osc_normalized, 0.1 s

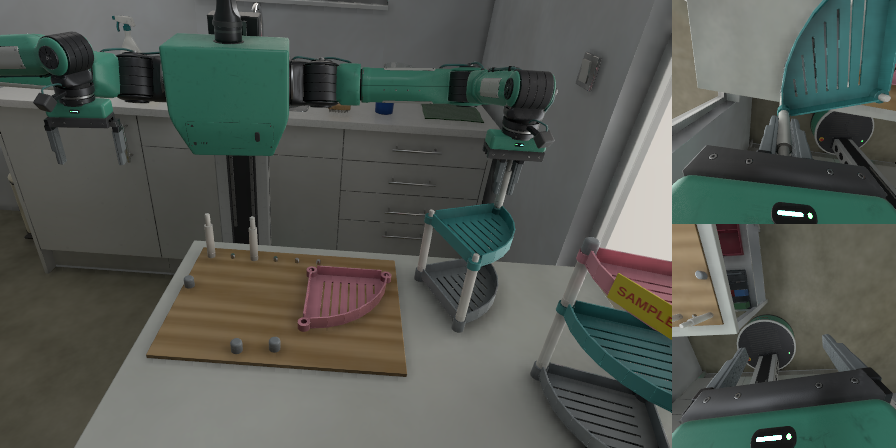R 434 -250 235, 0 0 -100, 0 -100 0, 110. L 522 619 217, 0 0 -100, -13 -99 0, 17. Base. Camera 1355 165 631, -85 10 -52, 9 99 5

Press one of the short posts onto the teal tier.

[0.000, 0.000, 0.000, 0.000, 0.000, 0.000, -1.00, 0.000, 0.000, 0.000, 0.000, 0.000, 0.000, 1.00, 0.000, 0.000, 0.000]
